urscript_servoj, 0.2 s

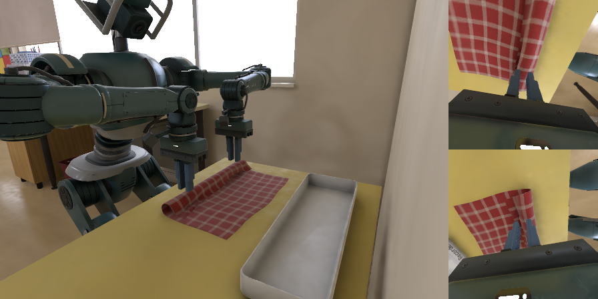R joints 92 38 -95 124 -91 86 -3, 344 -109 60, 0 -1 -100, -100 1 0, 14. L joints 92 44 -95 128 88 -86 -7, 341 133 60, 2 0 -100, -100 2 -2, 14. Torso joints 270. Base. Camera 755 -567 340, -52 80 -30, 84 54 -2
servoj([1.5995, 0.6665, -1.6605, 2.1729, -1.5891, 1.5050, -0.0513]) # right
rq_move(222) # right
servoj([1.6004, 0.7623, -1.6651, 2.2301, 1.5278, -1.4985, -0.1236]) # left
rq_move(222) # left
set_torso([0.270])
set_base([0.000, 0.000, 0.0000])

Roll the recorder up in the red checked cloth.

servoj([1.5782, 0.6723, -1.6751, 2.2663, -1.6259, 1.4966, 0.0385]) # right
servoj([1.5770, 0.7762, -1.6794, 2.3232, 1.4914, -1.4929, -0.0418]) # left
set_base([0.000, 0.000, -0.0001])
